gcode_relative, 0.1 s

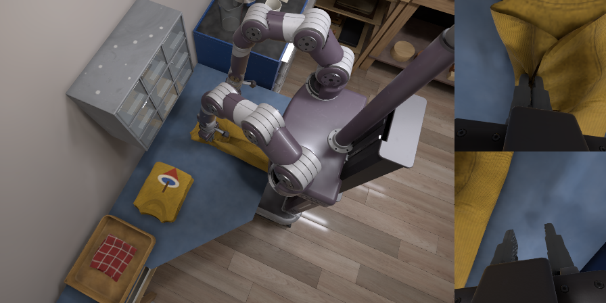R 420 -163 862, 11 1 -99, 63 -77 6, 39. L 436 48 802, -1 0 -100, -20 -98 0, 6. Base. Camera 164 445 1957, 13 -30 -94, -91 -41 0

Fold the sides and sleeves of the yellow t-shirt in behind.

T2 G91 G1 X2.4 Y1.9 Z-0.4 A0.0 B0.0 C-4.0 S7.3
